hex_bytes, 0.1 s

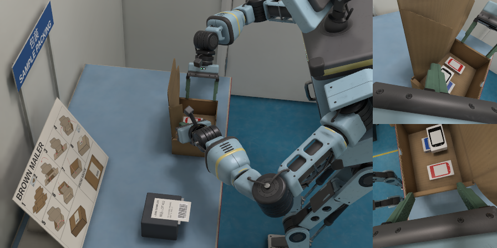R 96 1352 1575, -6 85 -52, -99 0 10, 90. L 28 1321 1382, -37 50 79, 91 1 42, 0. Base. Camera 1435, 2 69 72, 100 -3 0

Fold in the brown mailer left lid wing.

8028017DA8008008002DD7B283977E793783859FFF800800800
